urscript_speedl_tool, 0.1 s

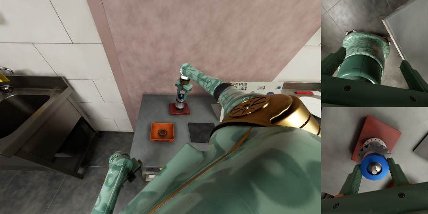R 160 536 614, -1 100 0, 67 0 -74, 51. L -150 652 119, 0 100 0, 73 0 69, 110. Base. Camera 696, 0 73 68, 100 0 0

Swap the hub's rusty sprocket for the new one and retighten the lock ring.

speedl(in_tool([0.000, 0.000, 0.000, -0.01, 0.04, 1.96]), a=5) # right
rq_move(159) # right
speedl(in_tool([0.000, 0.000, 0.000, 0.00, 0.00, 0.00]), a=5) # left
rq_move(0) # left
set_base([0.000, 0.000, 0.00])
